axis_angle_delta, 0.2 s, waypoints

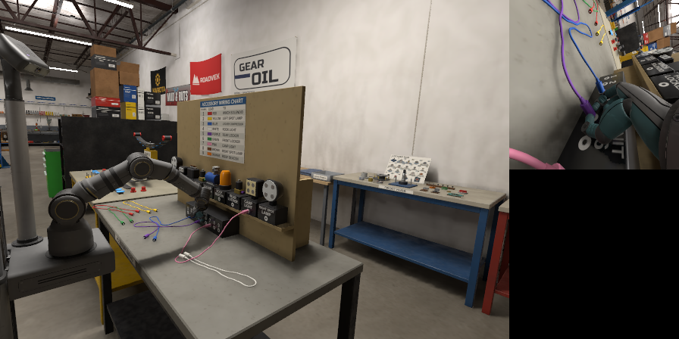R 612 90 909, 38 9 -92, -1 100 10, 3, tips 16 28 90, 15 50 93, 5 38 53. Base. Camera -27 -1085 1383, 63 76 -15, 77 -64 4

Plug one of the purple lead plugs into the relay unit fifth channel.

position: 0.8 -0.4 0.3; rotation: -0.10 0.84 -0.53 0.3; gripper: 0.0; thumb: 0.1 1.8 -1.1; index: 0.4 -2.0 -1.4; middle: 0.0 0.0 0.0
base: 0.0 0.0 0.0
